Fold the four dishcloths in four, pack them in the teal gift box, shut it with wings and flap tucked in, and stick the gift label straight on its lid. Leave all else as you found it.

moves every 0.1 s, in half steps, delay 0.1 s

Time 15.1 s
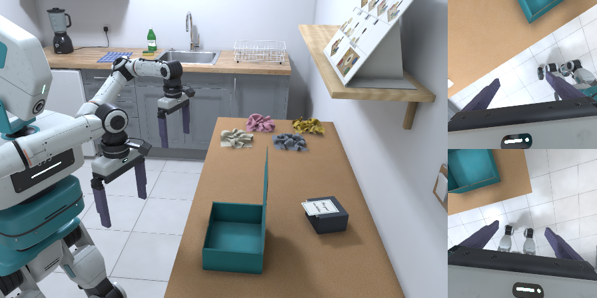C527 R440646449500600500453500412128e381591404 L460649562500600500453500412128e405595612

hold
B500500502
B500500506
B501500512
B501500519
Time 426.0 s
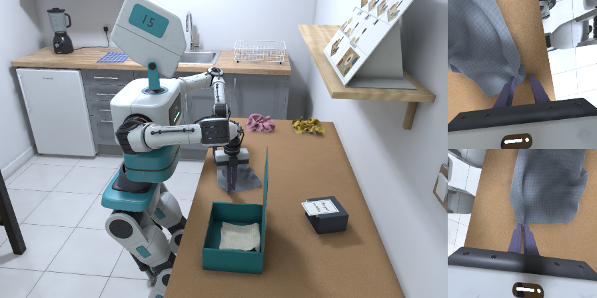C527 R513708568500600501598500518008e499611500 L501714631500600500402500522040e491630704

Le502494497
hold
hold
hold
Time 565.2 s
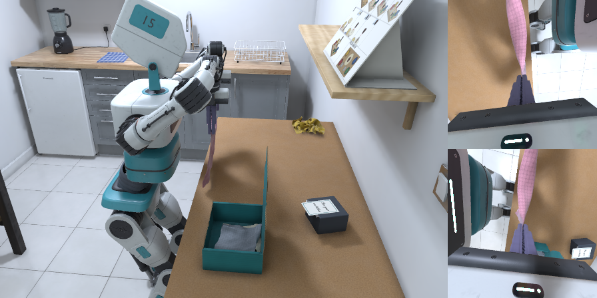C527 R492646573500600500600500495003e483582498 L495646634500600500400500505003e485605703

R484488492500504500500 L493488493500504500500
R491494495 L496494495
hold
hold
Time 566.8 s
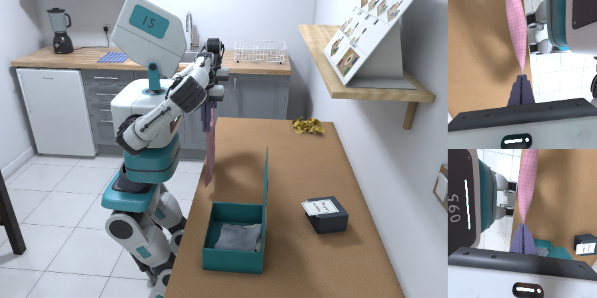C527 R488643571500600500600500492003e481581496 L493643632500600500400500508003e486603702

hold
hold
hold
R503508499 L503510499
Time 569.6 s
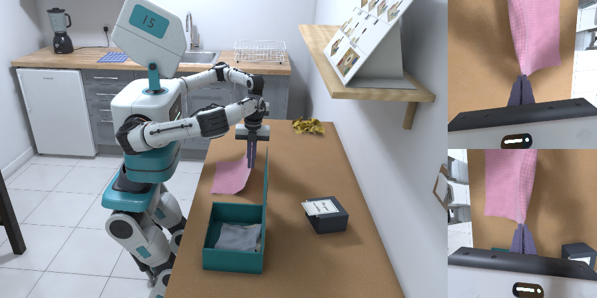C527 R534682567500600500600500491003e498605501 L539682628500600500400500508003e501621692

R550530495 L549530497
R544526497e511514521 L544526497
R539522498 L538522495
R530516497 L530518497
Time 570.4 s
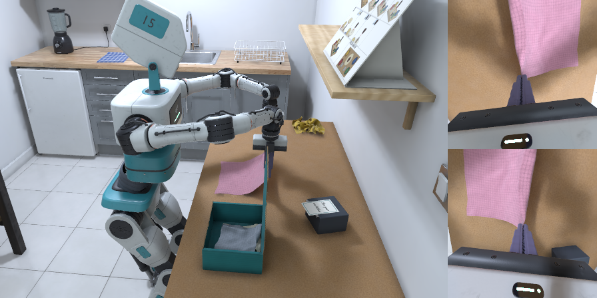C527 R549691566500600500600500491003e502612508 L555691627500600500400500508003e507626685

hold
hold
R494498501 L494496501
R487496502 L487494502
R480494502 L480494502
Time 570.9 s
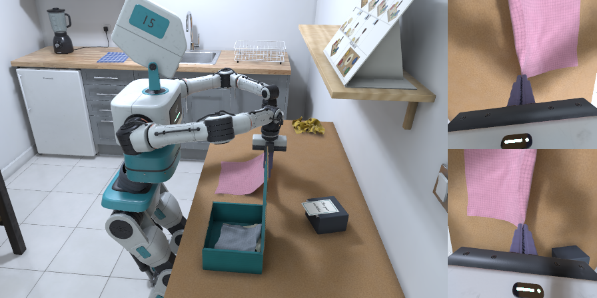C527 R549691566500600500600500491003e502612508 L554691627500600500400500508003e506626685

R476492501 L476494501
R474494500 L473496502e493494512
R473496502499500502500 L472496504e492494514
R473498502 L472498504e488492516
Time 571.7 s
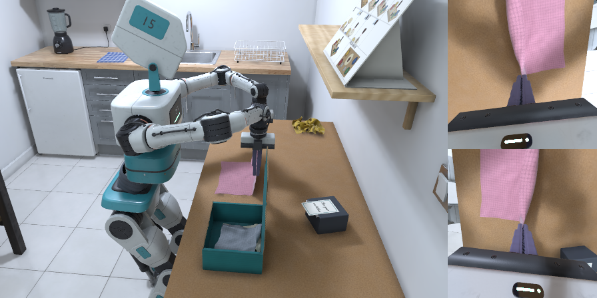C527 R537689567500600500600500491003e500609503 L542689628500600500400500508003e502624691

R466502502e493486489 L465502504
R461504502 L462504505
R457510504 L457510504
R455516505 L456516503
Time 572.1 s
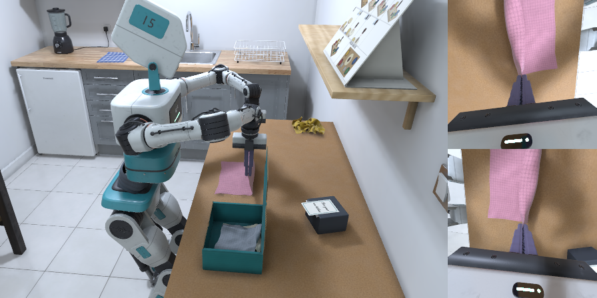C527 R529690567500600500600500491003e499607501 L534690629501600500400501508003e499624695

R453522504 L453522504
R453526504 L453526504
R456528503e499500494 L456528503
R458528503 L458530503
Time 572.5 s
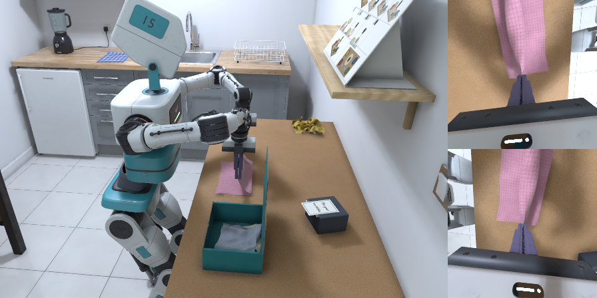C527 R519695568500600500600500491003e498608499 L524695630501600500400501508003e496626699

R463530503 L460530504
R463532503 L465532504
R466534502 L467534503
R470532503 L471532501
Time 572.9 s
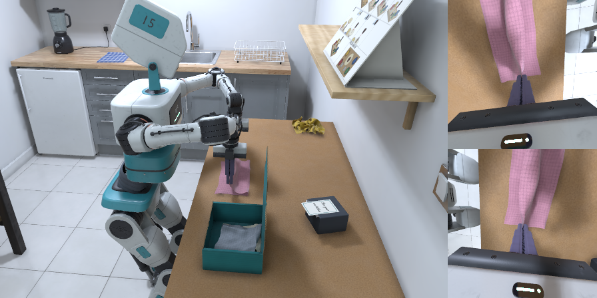C527 R510702569500600500600500491003e499609499 L515702630500600500400500508003e494629702

R476530501 L476530501
R480530502 L479530504
R482528503 L482528503
R487524502e504506505 L487522502
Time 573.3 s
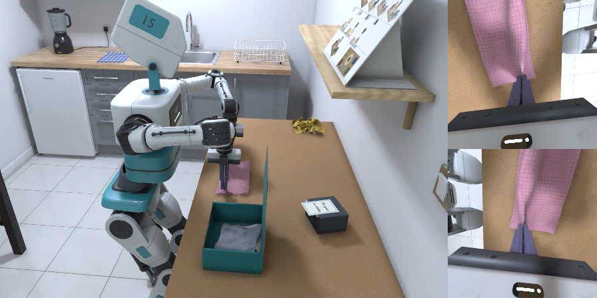C527 R505709569500600500600500491003e500612500 L510709631500600500400500508003e492633703

R490518501e502502504 L491518499
R494508501 L496510500
R498502499
hold
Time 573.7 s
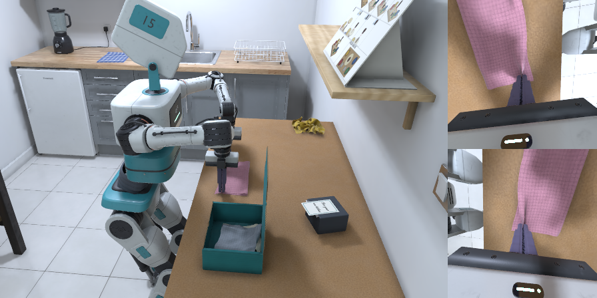C527 R503712570500600500600500491003e501613501 L508712631500600500400500508003e492635703

L500500500
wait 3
R497500501 L498500499
R494502501 L496500500
R494502501500500500510 L493500500500500500510
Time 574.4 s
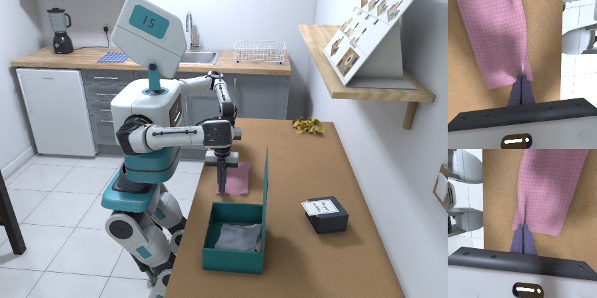C527 R503712569500600500600500491003e501613501 L508712631500600500400500508003e492635703

R490500501 L490500501
R487500502500500500522 L487500502500502500522
R487500502 L487502502
R487500502 L487502502
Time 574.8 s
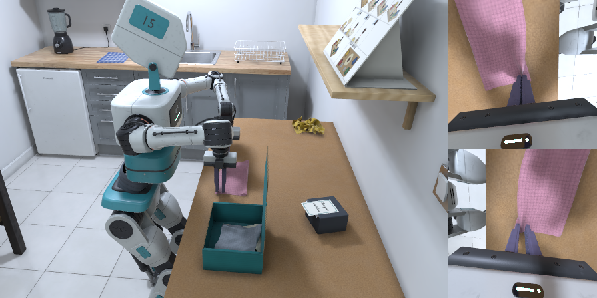C527 R501712570500600500600500491025e501613501 L506712631500600500400500509003e491635704

R490500501 L487500502
R490500501 L490500501
R493500500 L493500500
R494498501 L494498501
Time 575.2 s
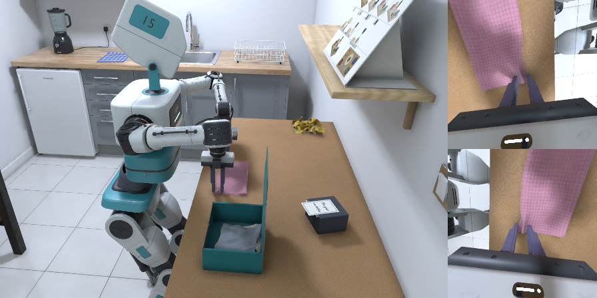C527 R499712570500600500600500491025e501613502 L504712631500600500400500509025e490635705

R496486500 L496486500
R496470500 L497470501e499482502
R497462501 L497462501e499476502
R500462500500498500506 L497462501500498500506
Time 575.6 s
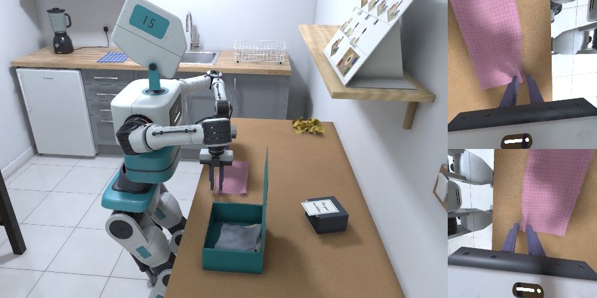C527 R498709570500600500600500491025e500611501 L503709631500600500400500509025e490633705

R510474504500492500500 L495474497500492500500
R522486506500488500513 L493486493500486500513
R531490510500482500500 L492490490499482502500
R535488512500478500520 L491488488499478502507
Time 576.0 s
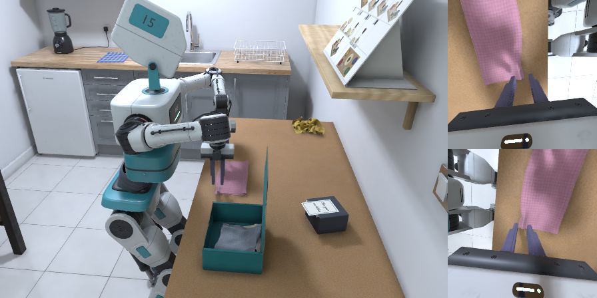C527 R500703571500600500600500496025e499609501 L502703631501600500400501503037e490630705

R540488515500474500500 L489488484502474501500
R542488516500470500507 L490488482502472501507
R544486520500468500500 L492486479500470500500
R543486522500468500507e506502520 L491486476500466500507
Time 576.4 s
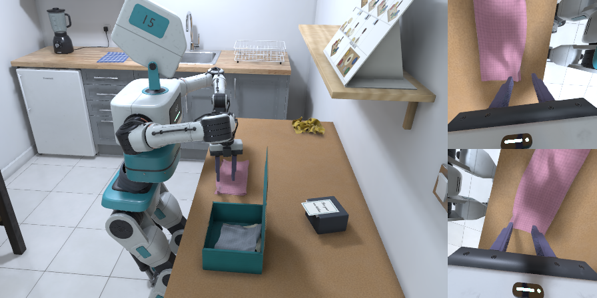C527 R508700574500600500599500516052e500610503 L500700627500600500401500484051e493629702

R539488524500466500500e506498525 L492488474500466500500
R539488524501466498500 L495488474500466500500
R536490525501466498500 L497490475500466500500e521490478
R532492524501466498500 L499492476500466500500e519486477
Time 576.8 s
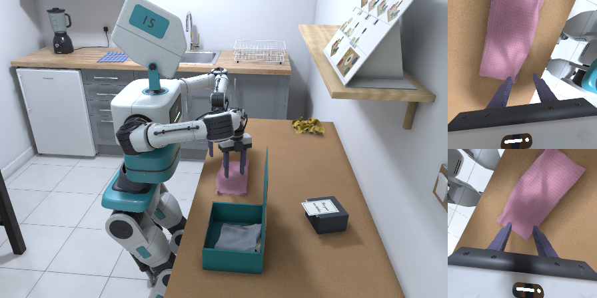C527 R517697579500600500592501540059e502610508 L498697622500600500409500460058e498628697

R529494522500468500500 L500494477500468500500
R524496522500470500500 L500496477497470501500
R521500520501470498500 L500500477497470501500
R518502520501470498500 L499502478500470500500
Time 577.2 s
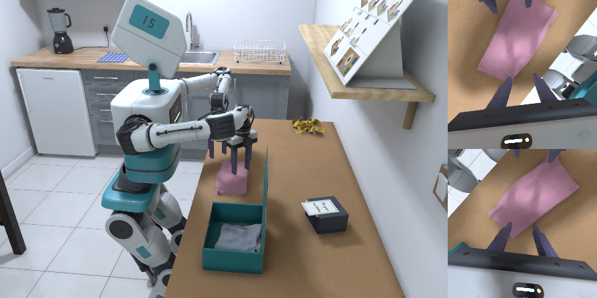C527 R523696584499600500579501562059e504613513 L498696617500600500421500438058e502626692

R518504520500470500500 L500504477500470500500
R517504522500468500500 L502504478500468500500
R517506522501468498500 L502506478500468500500
R515508521501468498500e504508521 L505506477500468500500
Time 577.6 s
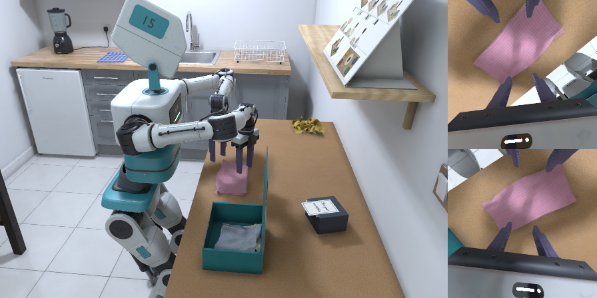C527 R527697589499600500562501578059e505616518 L498697612500600500438500421058e506627686

R511508521500466500500e503504523 L505508477500468500500
R509508520500468500500 L506508478498468499500
R507510519500470500500 L508508479498468499500
R507508519500470500500 L507510481500470500500
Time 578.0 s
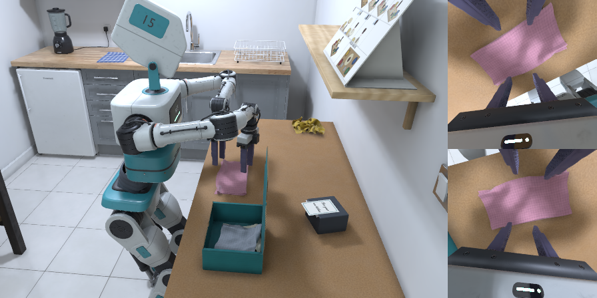C527 R530698593500600500541500591059e506617523 L499698607500600500459500409058e509627681

R506508518501472498500 L508510484500472500500
R503508514501476498500 L508508486500476500500
R502508513500478500500 L508506486500478500500
R503506511500482500500 L507506488500482500500
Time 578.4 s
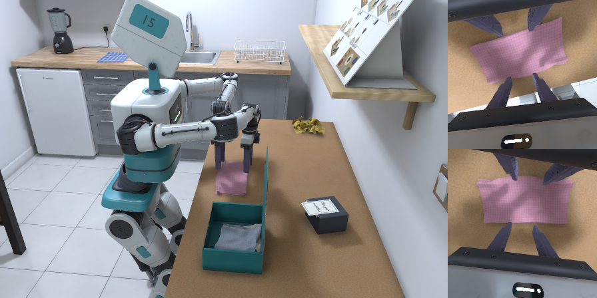C527 R531700597500600500521500598059e506620527 L501700603500600500480500402058e510629677

R502504508500486500500 L505506491500486500500
R500504504500490500500 L503504495498490499500
hold
hold
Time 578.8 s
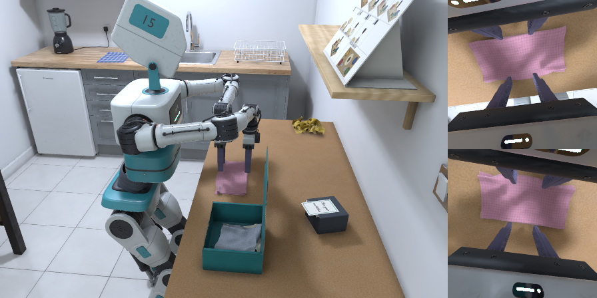C527 R531701598500600500509500600059e506621529 L502701601500600500491500400058e511629675

hold
R499508502 L498500499500500500503
R496516502500502500503 L498502499500500500504
R492524502500504500500
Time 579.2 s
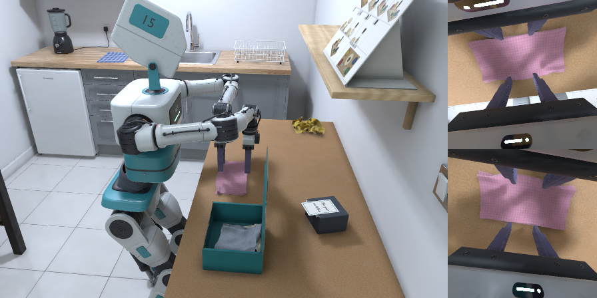C527 R531703599500600500509500600059e506622529 L502701601500600500492500400058e511630676

R492528502e500508500 L498502499500502500506
R494528501500504500500e500504504 L498504499
R494524501e500510500 L498504499e504496498
R497520501e500510500 L498504499500502500500
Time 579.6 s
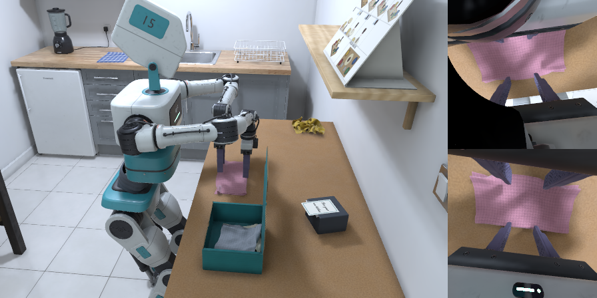C527 R530708599500600500512500599062e506624530 L502702601500600500491500400064e511630675

R498520499 L498504499500502500505
R500518500
R500514500 L500502500500502500500
R500516500 L498504499
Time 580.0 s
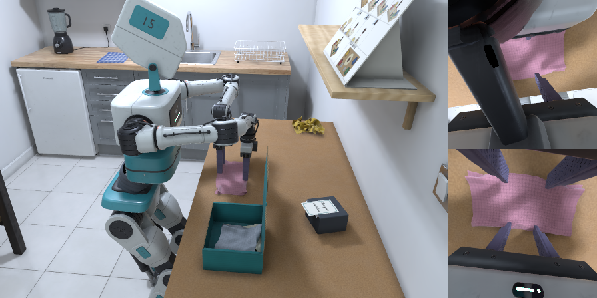C527 R529712599500600499512501599062e506626530 L501703601500600500490500401069e511630675

R501518498 L498504499500502500504
R499518497502500501500 L500504500
R501506498503500499497 L500502500500500500503
R501504498 L499502502
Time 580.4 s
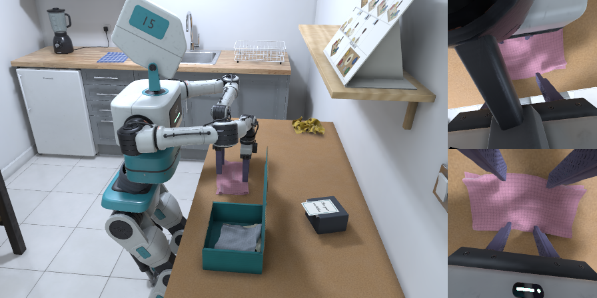C527 R529713599500600500512500599062e507627530 L501704600500600500488500401077e511631675

R501504498500500500497 L500502500
hold
R500504500500500500495
hold
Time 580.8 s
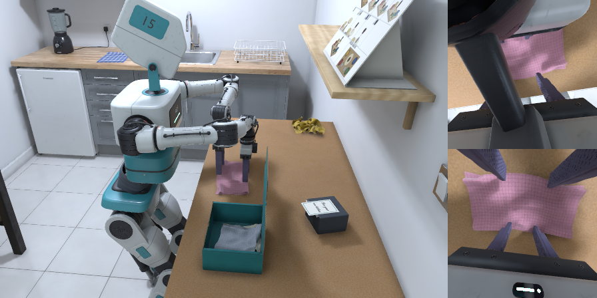C527 R529713599500600500512500599054e507627530 L501704600500600500489500401076e511631675

hold
R500504500500500500495
hold
R500504500500500500496
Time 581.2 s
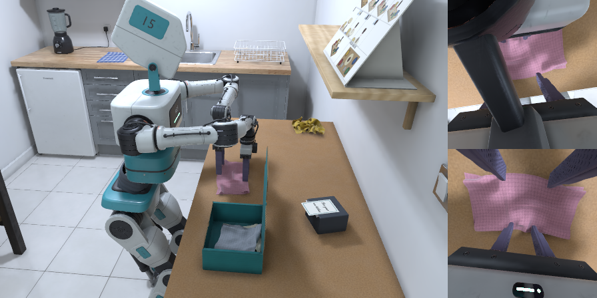C527 R529713599500600500512500599050e507627530 L501704600500600500489500401076e512631675

hold
R500504500502500501495
hold
R500506500500500500500
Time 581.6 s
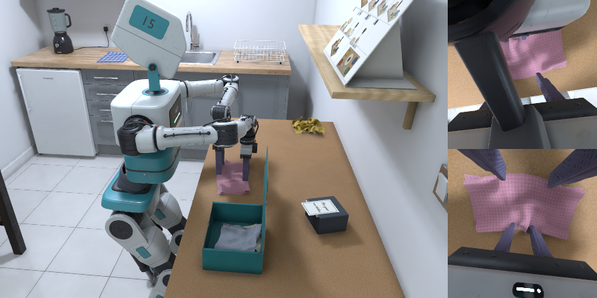C527 R529713599500600500512500599042e507627530 L501704600500600500489500401076e512631675

R500506500500500500496
hold
R500506500500500500495
hold
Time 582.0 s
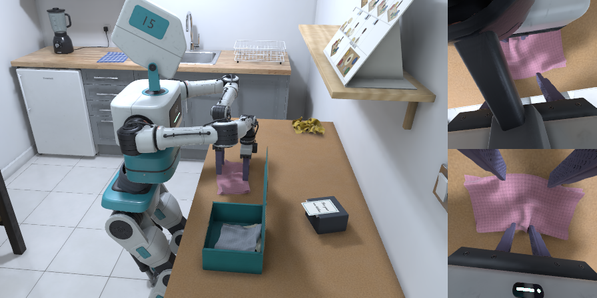C527 R529714599500600500512500599033e507627530 L501704600500600500489500401076e511631675

hold
R500506500502500501496
hold
hold
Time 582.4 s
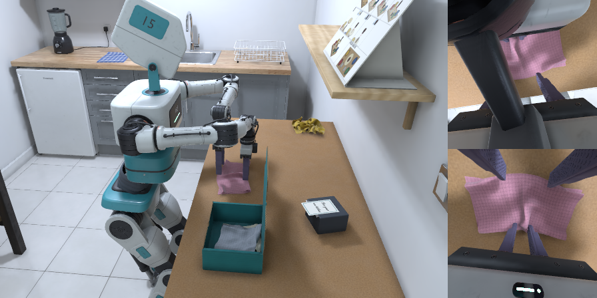C527 R530713599500600500512500599030e507627530 L501704600500600500489500401076e511631675

R500506500500500500496
hold
R499506502500500500495
hold
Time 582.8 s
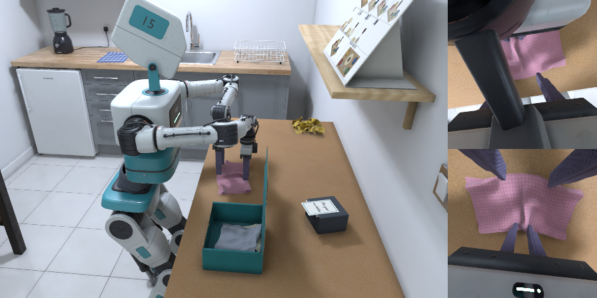C527 R530713599500600500512500599022e507627530 L501704600500600500489500401076e511631675

hold
R499506502502500501496
hold
hold
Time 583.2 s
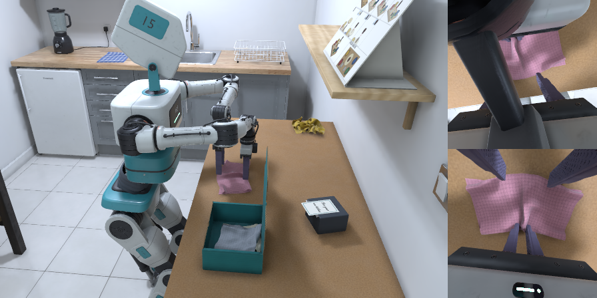C527 R530713599500600500512500599019e507627530 L501704600500600500489500401076e511631675

hold
R500506500500500500495
hold
hold
hold
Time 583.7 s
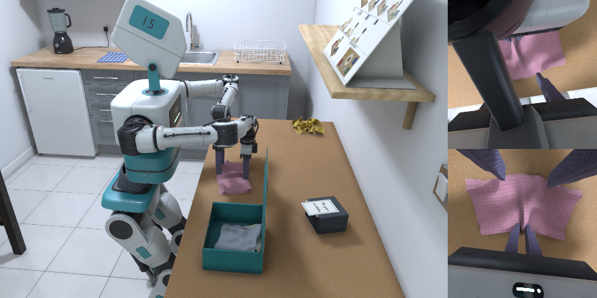C527 R529713599500600500512500599016e507627530 L501704601500600500489500401076e511631675

R500506500500500500495
hold
hold
hold
R498506499500498500495
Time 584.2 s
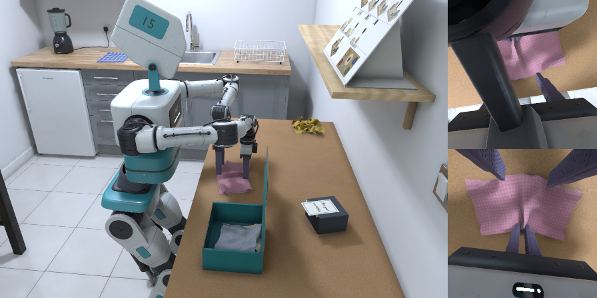C527 R529713599500600500513500599013e507627530 L501704600500600500489500401076e511631675

hold
hold
hold
R500506500499500502495
R500506500499500502495
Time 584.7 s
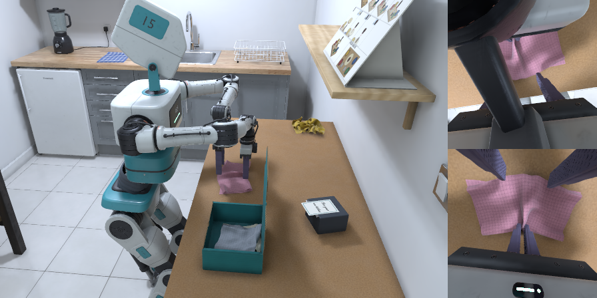C527 R529713599501600500512500599010e507627530 L501704600500600500489500401076e512631675

hold
hold
R501504498
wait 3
R501500498501502503500
R500496500501502506500 L500500500500502500503
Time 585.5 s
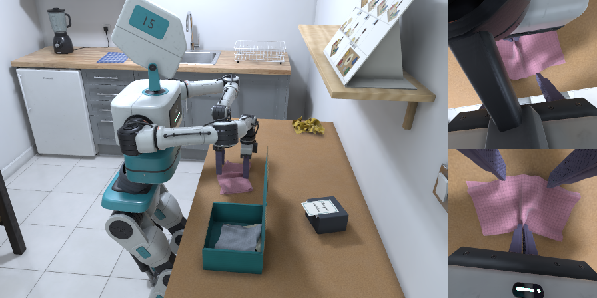C527 R529713599500600500512500599005e507627531 L501704601500600500489500401076e511631675

R500490500502500508500
R500484500502500508500 L500500500501500498504
R500482500502500508500
R500482500501500510500 L500500500499500497500
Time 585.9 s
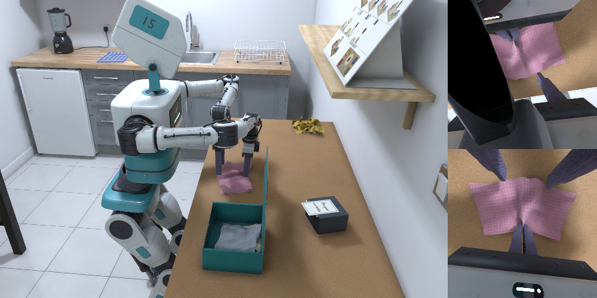C527 R529711599494600501512500599005e507628530 L501704600501600500488500401080e512631675

R500482500500500512500
R499482502501500510500 L499500502499500497500
R500482500501500510500
R500482500501500510500 L500498500499500497504
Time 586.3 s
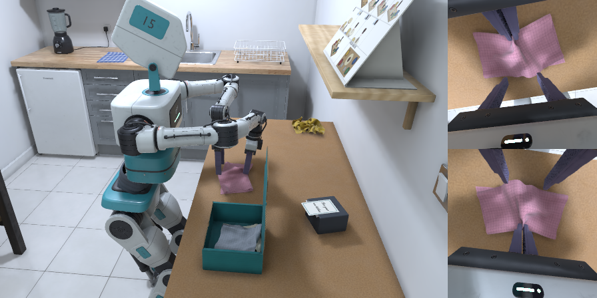C527 R529707599486599502512500599005e507628531 L501704601503600500488500401080e512630675

R500482500501500510500
R500480500503500511500 L500500500499500497505
R500478500502500513500 L500500500
R500478500500500512500e498494515
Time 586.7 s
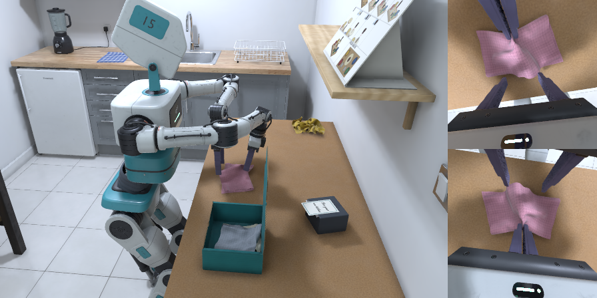C527 R529703599478597503512500599005e506628533 L501704601505600499488500401085e512630675

R500478500501500510500e499490513 L500500500499500497500
R498480499501500510500 L500500500499500497503
R497482501501500510500
R499484502502500508500
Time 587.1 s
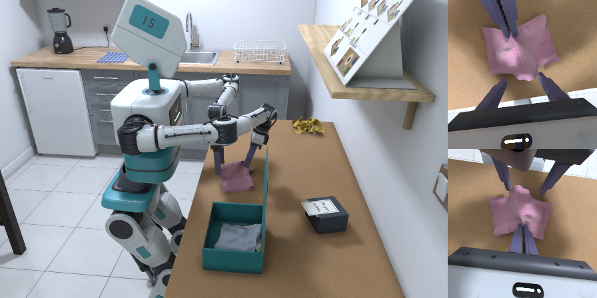C527 R529698599470595503512500599005e506627536 L501704601506600499488500401088e512630675

R500488500501500506500 L500500500501500498500
R501492498
R500496500499500502500
hold
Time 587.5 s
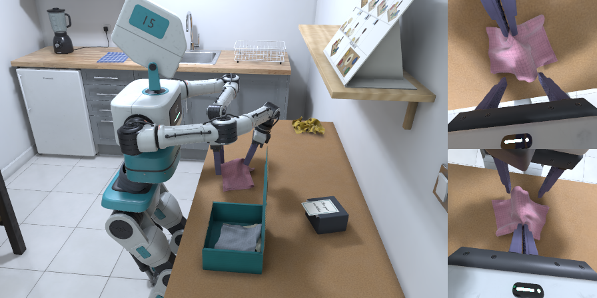C527 R529696599466594504512500599005e506627537 L501703601507600500488500401088e512630674

hold
hold
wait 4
L504496498498500499500
L508494495499500497496
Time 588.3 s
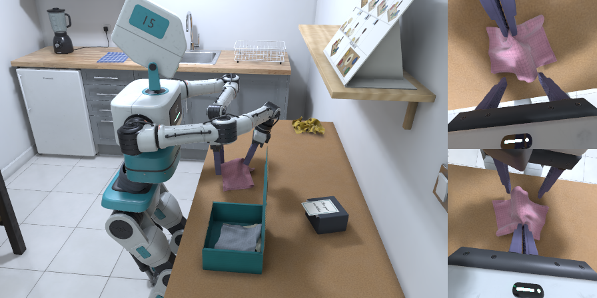C527 R529696599466594504512500599005e506627538 L501703601507600499488500401088e512630674

L512492496499500494500
L515490495499500494493
L518490494500500493500
L520490494500500493497
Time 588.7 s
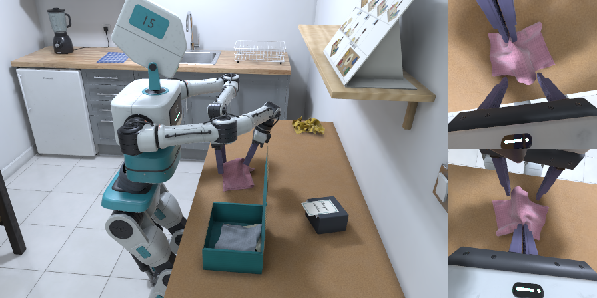C527 R529696599466594504512500599005e506627538 L504701600511599498488500401081e512629674

L522490495500500493500
L521490496499500494493
L523492497499500494500
L528492501500500493494
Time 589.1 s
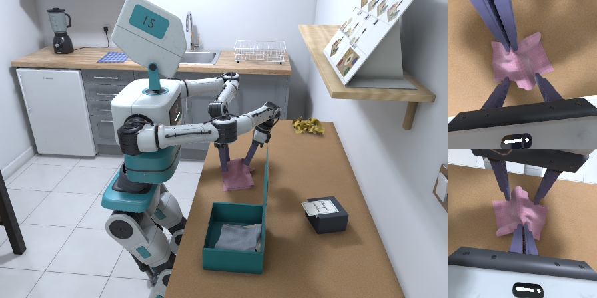C527 R529696599466594504512500599005e506627538 L508699598515599498488500401071e512627673

L531492503500500493500
L531492503498500492493
L531494503498500492500
L528494503500500493494e497488505
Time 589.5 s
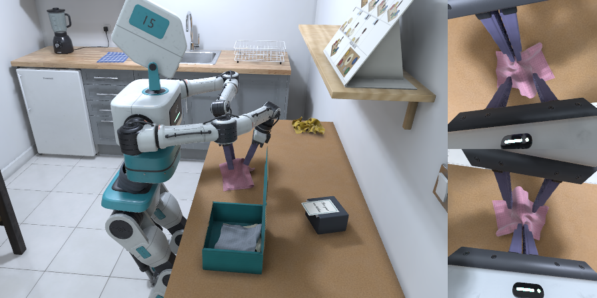C527 R529696599466594504512500599005e506627538 L515698599521598497488500401058e511626675

L521494504
L513496501499500497500
L506498501
L502500501
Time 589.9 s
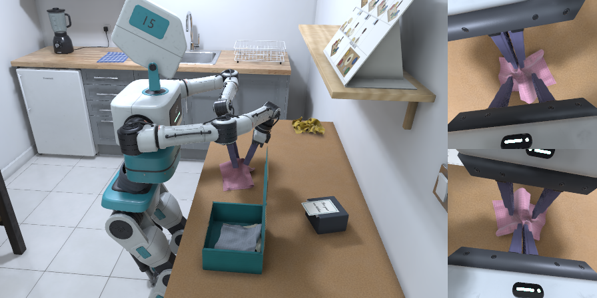C527 R529696599466594504512500599005e506627538 L519697599524597497488500401053e511625676

hold
L500500500500500500493
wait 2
L502500501500500500504
hold
L500500500
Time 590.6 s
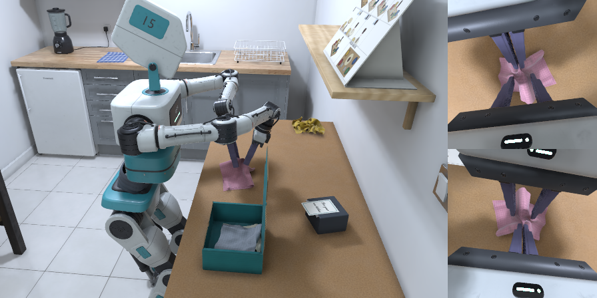C527 R529696599466594504512500599005e506627538 L519697600524597497488500401046e511625676

L500500500500500500493
hold
hold
L500500500500500500504
hold
